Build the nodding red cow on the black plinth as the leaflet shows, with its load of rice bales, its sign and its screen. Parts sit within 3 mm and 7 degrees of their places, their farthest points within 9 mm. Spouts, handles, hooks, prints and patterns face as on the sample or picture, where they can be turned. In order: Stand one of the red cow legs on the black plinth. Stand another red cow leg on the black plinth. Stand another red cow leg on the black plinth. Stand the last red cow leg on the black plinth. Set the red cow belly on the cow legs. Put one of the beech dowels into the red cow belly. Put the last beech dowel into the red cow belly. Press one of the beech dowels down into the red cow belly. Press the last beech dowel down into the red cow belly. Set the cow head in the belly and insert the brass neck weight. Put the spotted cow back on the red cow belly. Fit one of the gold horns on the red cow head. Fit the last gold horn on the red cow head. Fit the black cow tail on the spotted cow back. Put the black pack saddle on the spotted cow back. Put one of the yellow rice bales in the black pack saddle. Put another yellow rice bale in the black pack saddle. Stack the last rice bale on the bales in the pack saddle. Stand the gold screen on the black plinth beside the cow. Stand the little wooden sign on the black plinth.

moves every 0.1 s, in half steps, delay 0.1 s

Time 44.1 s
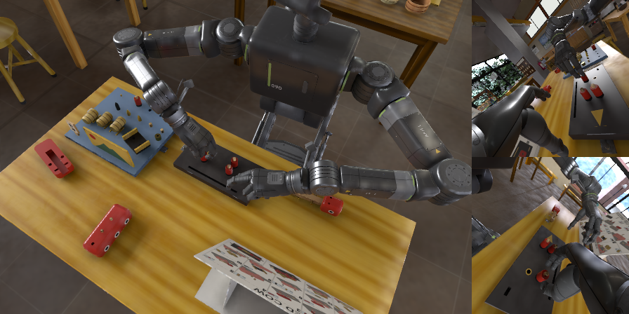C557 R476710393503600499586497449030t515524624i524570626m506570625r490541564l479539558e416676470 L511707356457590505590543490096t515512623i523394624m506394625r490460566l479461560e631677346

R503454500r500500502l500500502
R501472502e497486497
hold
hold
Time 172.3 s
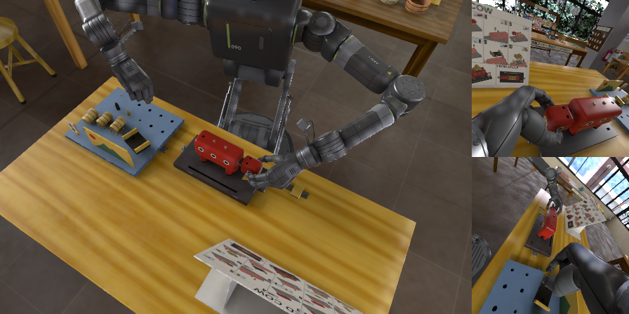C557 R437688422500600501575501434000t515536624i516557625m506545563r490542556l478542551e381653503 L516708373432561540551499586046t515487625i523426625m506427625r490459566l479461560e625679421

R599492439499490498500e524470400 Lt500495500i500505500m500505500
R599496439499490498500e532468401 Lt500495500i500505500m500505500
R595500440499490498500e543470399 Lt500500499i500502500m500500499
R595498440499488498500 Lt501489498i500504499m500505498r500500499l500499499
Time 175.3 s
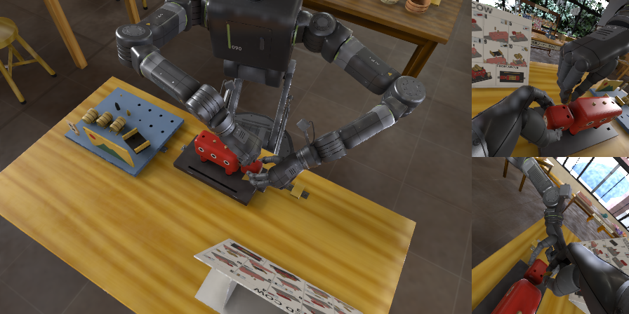C557 R509695374502600501592499460000t515536624i516557625m506545563r490542556l478542551e431649437 L516708373432561541551499586038t515484624i524431625m506431625r490458556l478459551e625679420

R502506506498500501500
R499504503
R498502501
R499502503
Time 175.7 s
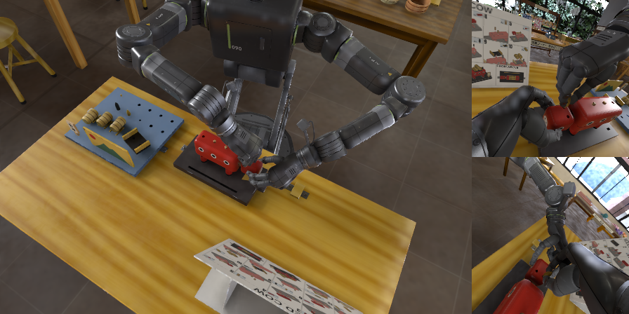C557 R510696375501600501592499460000t515536624i516557625m506545563r490542556l478542551e431650437 L516708373432561541551499586038t515484624i524431625m506431625r490458556l478459551e625679420

R499502503
R499502503
hold
hold
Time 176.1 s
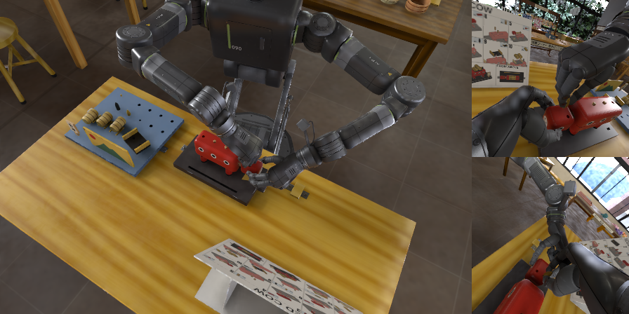C557 R510697375501600500592499460000t515536624i516557625m506545563r490542556l478542551e431650437 L516708373432561541551499586038t515484624i524431625m506431625r490458556l478459551e625679420

R498500504
hold
hold
R499502503
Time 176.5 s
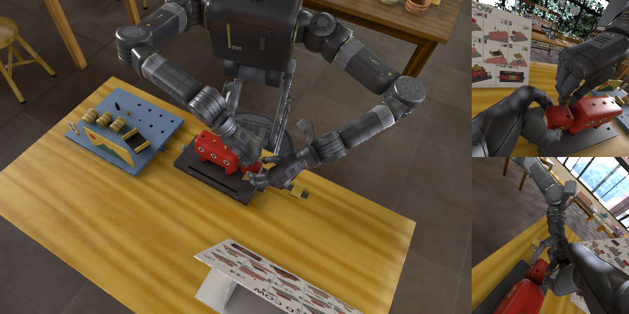C557 R510697375501600500592499460000t515536624i516557625m506545563r490542556l478542551e431650437 L516708373432561541551499586038t515484624i524431625m506431625r490458556l478459551e625679420

R499504503
hold
hold
hold
R498504504
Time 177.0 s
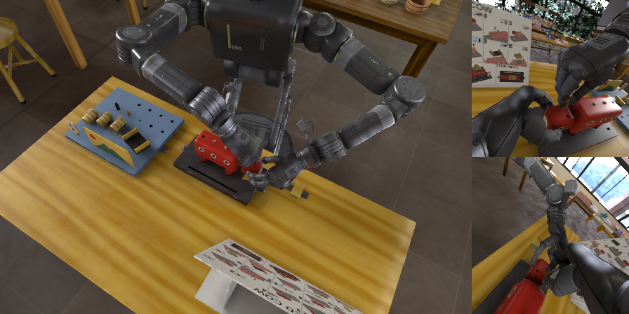C557 R510698375501600500592499460000t515536624i516557625m506545563r490542556l478542551e431651437 L516708373432561541551499586038t515484624i524431625m506431625r490458556l478459551e625679420

R498506504
R498510504
R499510503
R498512504
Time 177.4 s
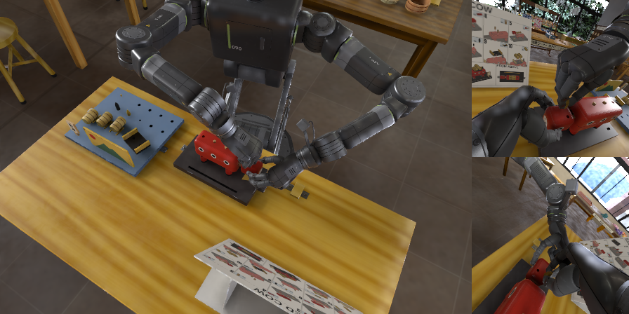C557 R510699375501600500592499460000t515536624i516557625m506545563r490542556l478542551e431651437 L516708373432561541551499586038t515484624i524431625m506431625r490458556l478459551e625679420

R498512504
hold
hold
Lt505470492i497515496r500499499l500499500
hold
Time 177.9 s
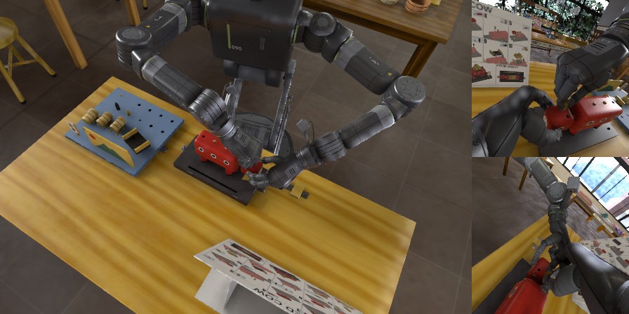C557 R510699375501600500592499460000t515536624i516557625m506545563r490542556l478542551e431652437 L516708373432561541551499586038t515484624i523431625m506430625r490457556l478458551e625679420

hold
R499500503t501506498i501493498
R499498503t501500500i500499500
Rt500499500i500501500
Rt500499500i500502500
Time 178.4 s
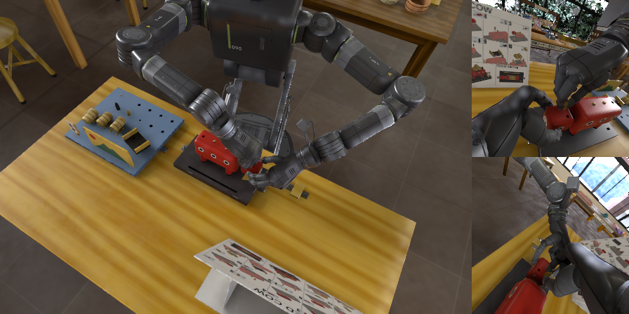C557 R510699375501600500592499460002t515534624i516557625m506545563r490542556l478542551e431652437 L516708373432561541551499586038t515483624i522431625m506430625r490457556l478458551e625679420

Rt500499500i500503500 L499496503500498500500
R498496504t500498500i499504500e504490500
R498474504t500491500i499512500m500499504r500500503l500499503
R494450506498504501500t500491500i499515500r500499504
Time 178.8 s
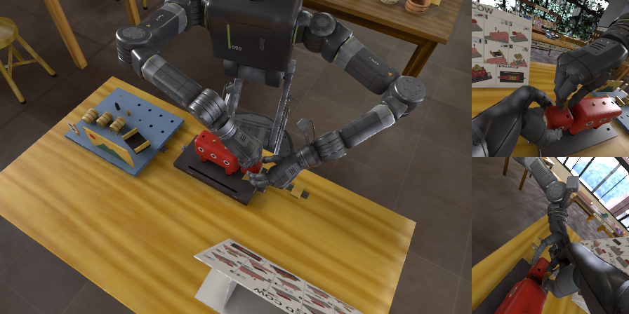C557 R510696375501600500592499460011t515528624i515565625m506544565r490542558l478541552e431650437 L516707373432561540550499586038t516483624i522430625m506430625r490457556l478458551e625679421

R471438521498510501500i499509500m500499508r500498508l501498506
R442446539500516500500i500502500l500499503 Lt503471493i499515496
R417462553500516500500m500500506l500500503e423470551 L497498502
R408480561500512500500m500500502r500500502l500500502e415480561
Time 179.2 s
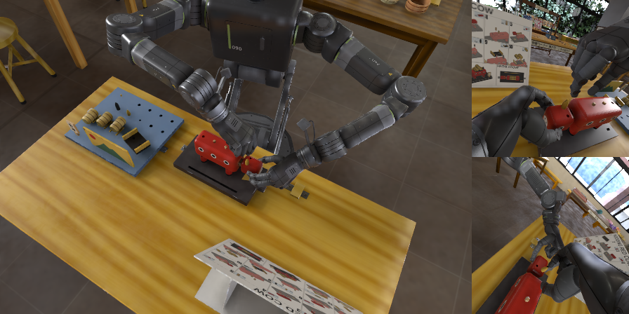C557 R497687383501600500587499451018t515524624i515571625m506543572r490540564l478540557e420643445 L516707373432561540550499587038t515483624i523430625m506430625r490457556l478458551e625679421

R403490564500508500500m500500502e414492566
R403496564502508499500m500500502r500500501l501499502e416502570
R403496564502508499500e422504578
R403496564501508502500
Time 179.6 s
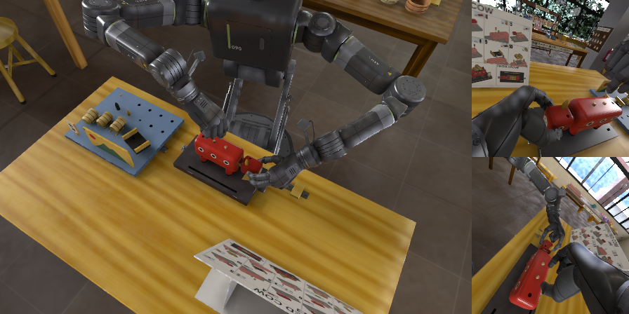C557 R480686394501600500585499447018t515523624i515571625m506543574r490540566l479539559e403642460 L516707373432561540550499587038t515483624i523430625m506430625r490457556l478458551e625679421

R403498564501508502500
R403500564501510502500
R402498562500510500500e446518594 Lt502471493
R402496562500510500500e452518599
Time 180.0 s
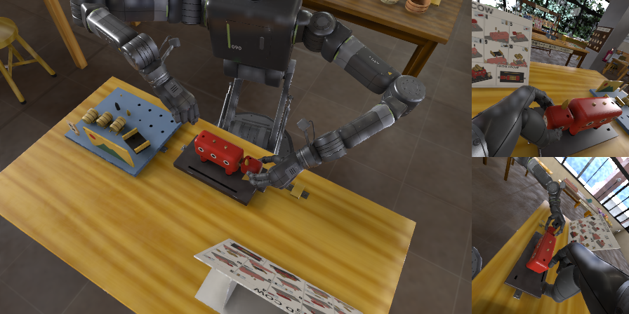C557 R460686407501600499581499441018t515523624i515571625m506543574r490540566l479539559e389645479 L516707373432561540550499587038t515483624i523430625m506430625r490457556l478458551e625679421

R403498564503510501500
R403500564503510501500
R403498564501510502500
R405500563501510502500
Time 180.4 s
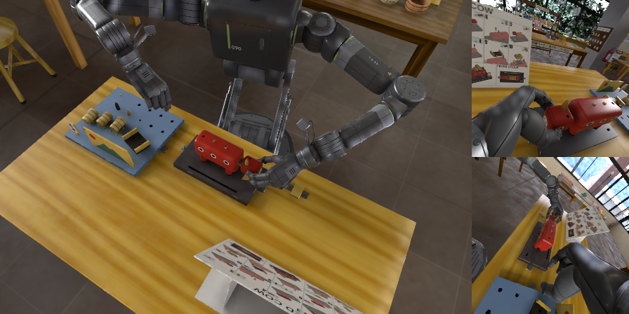C557 R440686420501600500576499435018t515523624i515571625m506543574r490540566l479539559e382652500 L516707373432561540550499587038t515483624i523430625m506430625r490457556l478458551e625679421

R405502563500510500500
R405506563500510500500
R407514562501510502500
R408526561503510501500
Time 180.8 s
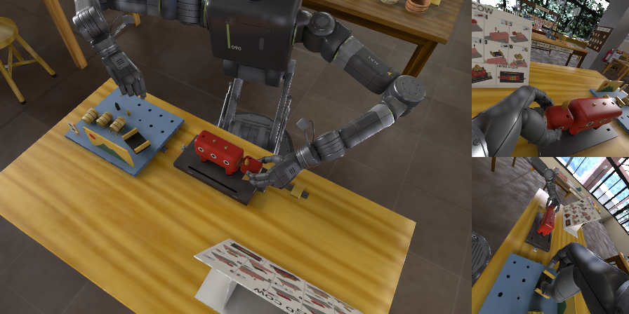C557 R420688432501600499571499430018t515523624i515571625m506543574r490540566l479539559e380660519 L516707373432561540550499587038t515483624i523430625m506430625r490457556l478458551e625679421

R417546555503514501500
R432566543501516502500
R459588526501516502500
R486598511500514500500
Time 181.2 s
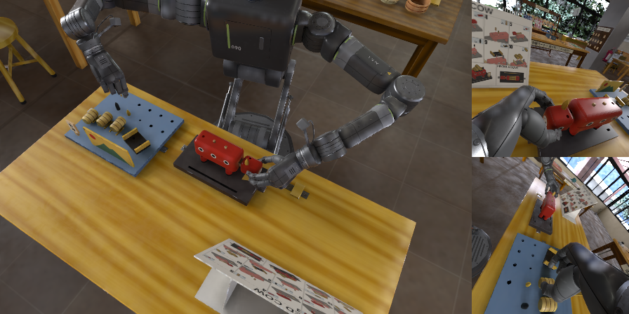C557 R406702441501600500563500422018t515523624i515571625m506543574r490540566l479539559e383667534 L516707373432561540550499587038t515483624i523430625m506430625r490457556l478458551e625679420

R499588503500510500500
R501566502
R501534502498502501500
R501510502
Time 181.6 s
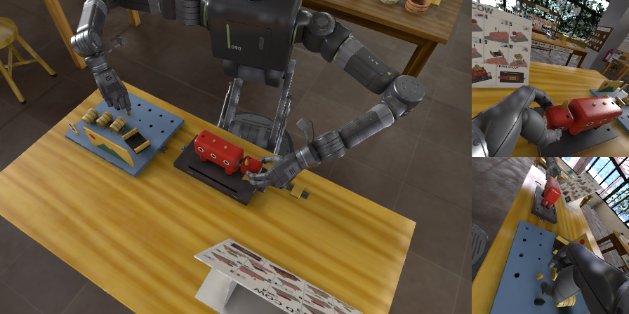C557 R406716442501600500559500420018t515523624i515571625m506543574r490540566l479539559e383668536 L516707373432561540550499587038t515483624i523431625m506430625r490457556l478458551e625679420

hold
R501498502
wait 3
R503498501
hold
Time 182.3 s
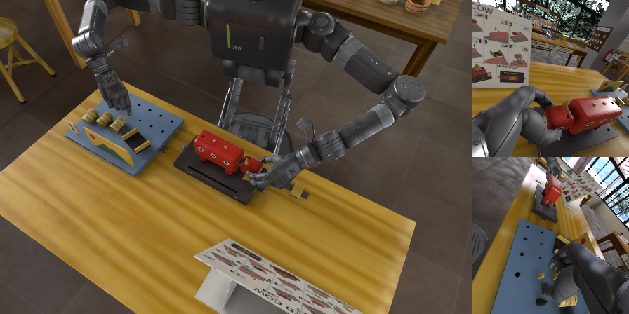C557 R406716442500600500559500419018t515523624i515571625m506543574r490540566l479539559e384668536 L516707373432561540550499587038t515483624i523431625m506430625r490457556l478458551e625679420

hold
hold
R503506501t501504500i500497500
R503516501501502502500
R501526502t500504500
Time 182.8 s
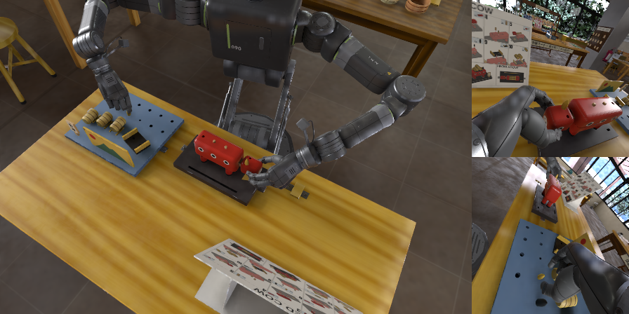C557 R406717441500600500559500419016t515525624i515569625m506543574r490540566l479539559e383668536 L516707373432561540550499587038t515483624i523430625m506430625r490457556l478458551e625679420

R501528502500500500500t500503500i500497500
R501524502t500503500
R501516502i500497500
Rt500499500i500501500
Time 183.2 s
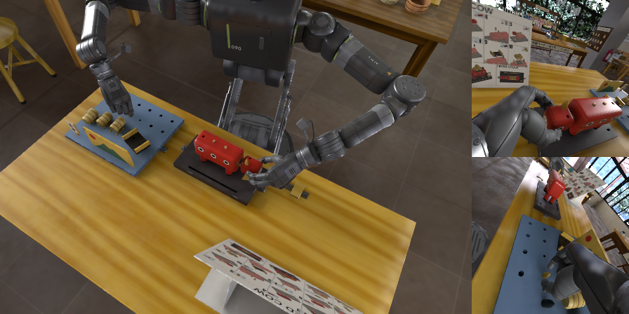C557 R406723441500600501559500419010t515529624i516566625m506543574r490540566l479539559e383668536 L516707373432561540550499587038t515483624i523431625m506430625r490457556l478458551e625679420

Rt500503499i500496499m500500499
Rt499500500i499499500m500501500
Rt500501500i500499500
Rt501506499i501495499m500500499r500500498l500500499
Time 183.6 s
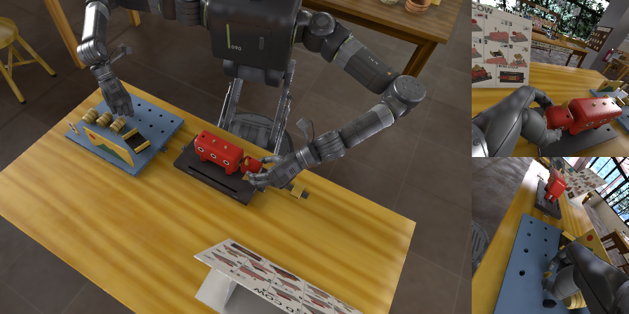C557 R406724442500600500559500419009t515530624i515565625m506544574r490540566l479539559e383668536 L516707373432561540550499587038t515483624i523431625m506430625r490457556l478458551e625679420

Rt501512497i502489497m500500497r500500497l500500497
Rt500502501i500498501m500500501r500500501l500500501
Rt499496502i499504502
Rt500499500i500501500m500500502r500500502l500500501
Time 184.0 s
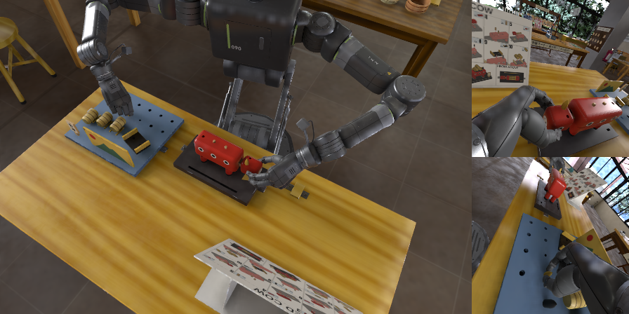C557 R406723442500600500559500419003t515534624i516562625m506544574r491540566l479539559e383668536 L516707373432561540550499587038t515483624i523430625m506430625r490457556l478458551e625679420

Rt501509497i501491497m500500497r500501498l500501498
Rt501515496i502486496r500500497l501500497
Rt499496501i499504501m500500501r500500501l500500501
Rt500501500i499500500m500500502r500500501l500500501
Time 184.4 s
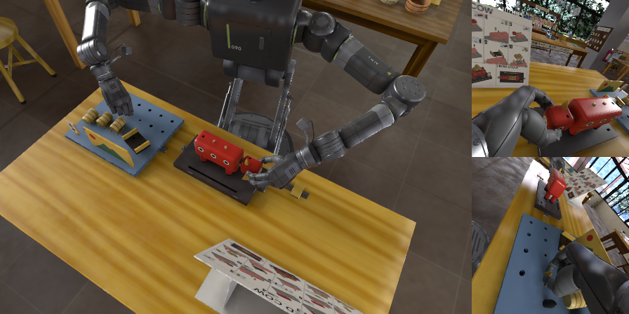C557 R406723442500600500559500419000t516536623i516559624m507544572r491540564l479539558e383668536 L516707373432561540550499587038t515483624i523430625m506430625r490457556l478458551e625679420

Rt501506498i501495498m500500499r499501499l500500499
Rt501512496i502488496m500500497r500500497
Rm500500497r500500497l501500497
Ri501490497m500500497r500500497
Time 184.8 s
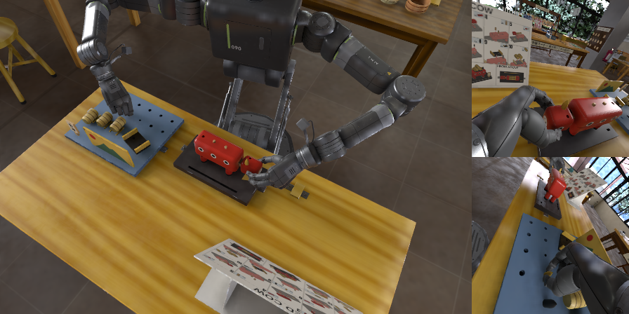C557 R406723442500600500559500419000t516537623i516558624m507544571r490540563l479539556e383668536 L516707373432561540550499587038t515483624i523431625m506430625r490457556l478458551e625679420

Rm500500497r500500497l501501498
Rt501511497m500500497r500500497l500501498
Rm500500497r500500497l500500498
Rm500500497l500500498
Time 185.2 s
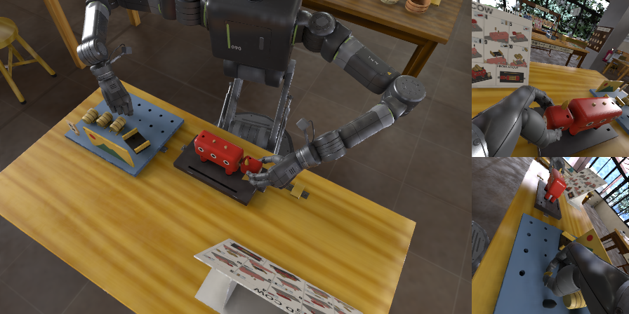C557 R406723442500600500559500419000t515537623i516558624m507544567r490540559l479540554e383668536 L516707373432561540550499587038t515483624i523430625m506430625r490457556l478458551e625679420

R500496500
R500474500t501511496i502490496m500500497r499501498l500501498
R500446500500498500500
R501414502500494500500
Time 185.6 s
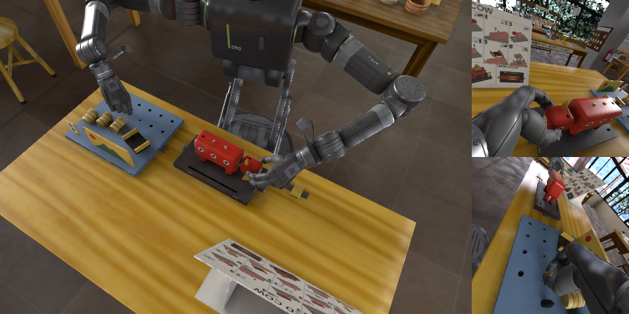C557 R406718441500600500559500420000t515538623i516558624m507544564r490541557l479541551e383668536 L516707373432561540550499587038t515483624i523431625m506430625r490457556l478458551e625679420

R503396501500490500500t501511496i501489496m500501499r500502499l500501499
R515390493500486500500
R533398484499484498500
R556418469499484498500
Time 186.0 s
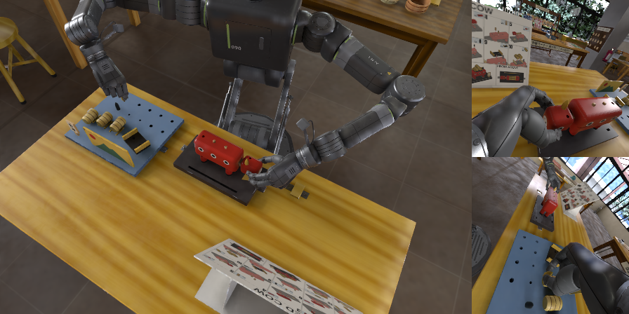C557 R409697440500600500566500425000t515538623i516558624m507545563r490543556l478542551e382666531 L516707373432561540550499587038t515483624i523431625m506430625r490457556l478458551e625679420

R578442455500484500500
R593462448500486500500e487466413
R598476445499488498500e494464412
R598486445499490498500e503466411
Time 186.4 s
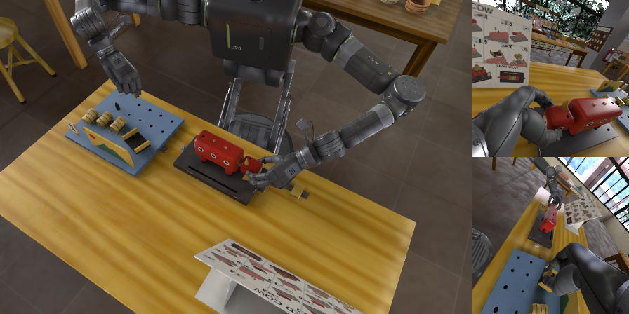C557 R427688429501600500574499432000t515538623i516558624m507545563r490543556l478542551e380659513 L516707373432561540550499587038t514483624i523431625m506430625r490457556l478458551e625679420

R599494444499492498500e508470405
R599494444499492498500e514472403
R598498445499490498500e520476402
R599498444499488498500e530472398
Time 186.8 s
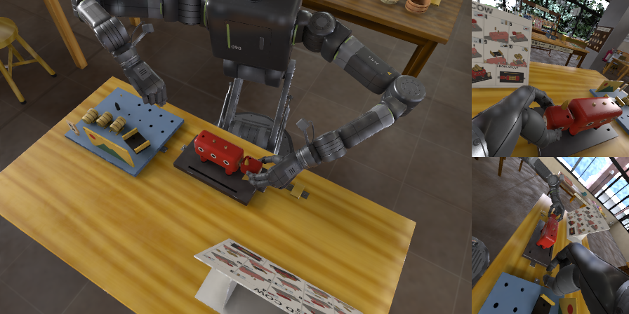C557 R447688417501600500578499437000t515538623i516558624m507545563r490543556l478542551e383653493 L516707373432561540550499587038t515483624i523431625m506430625r490457556l478458551e625679420

R599498444497488499500
R598496445497490499500
R598500445499490498500
R598498445499490498500e559486406
